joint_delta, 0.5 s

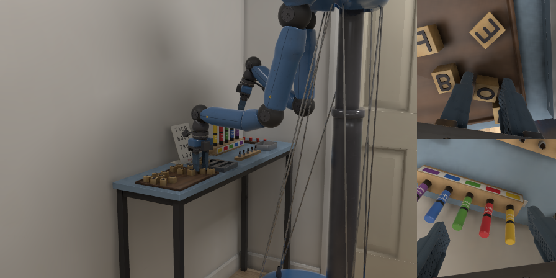R joints 26 -9 138 0 -110 -35, 372 -357 224, 29 -14 -95, -13 97 -19, 94. L joints -21 8 85 0 -93 161, 459 72 30, 0 0 -100, -64 -77 0, 33. Torso joints 765. Base. Camera -67 2035 531, 24 -95 -18, -97 -24 0

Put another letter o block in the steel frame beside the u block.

L500500499500501500467 B500500500
